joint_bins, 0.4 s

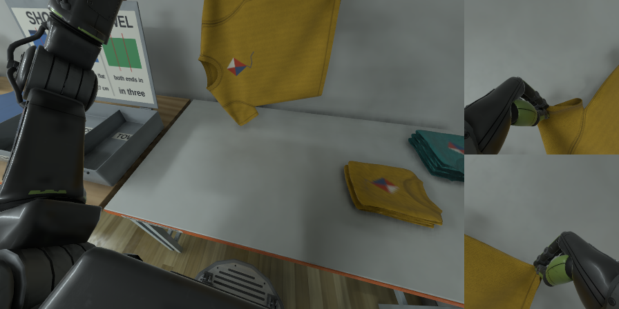R joints 128 15 -112 50 -102 24 -135, 745 -79 478, 75 20 -63, 61 16 78, 0, tips 15 41 122, 21 48 125, 6 48 126, -12 47 122, -27 49 110. L joints 109 37 -59 69 59 -54 23, 677 225 493, 72 -16 -67, -66 13 -74, 0, tips 15 -39 126, 22 -52 126, 6 -49 127, -12 -47 122, -27 -49 110. Torso joints 291. Base. Camera 100 22 459, 65 18 -73, 27 -96 0

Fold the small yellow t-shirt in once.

111 103 154 75 171 124 58 0 128 128 128 128 128 128 128 128 128 128 128 128 128 128 128 128 127 133 111 141 134 105 0 128 128 128 128 128 128 128 128 128 128 128 128 128 128 128 128 128 128 128
